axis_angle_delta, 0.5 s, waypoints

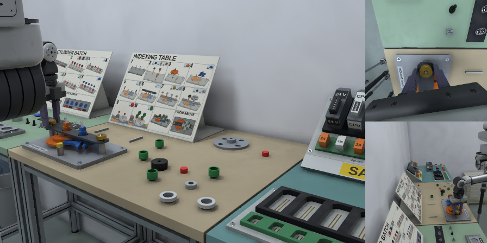R 587 467 70, 0 0 -100, 97 23 0, 38. Base. Camera -24 -594 368, 75 61 -26, 63 -78 -2

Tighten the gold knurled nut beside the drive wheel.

position: 0.0 0.0 0.0; rotation: 0.00 -0.01 1.00 65.3
base: 0.0 0.0 0.0
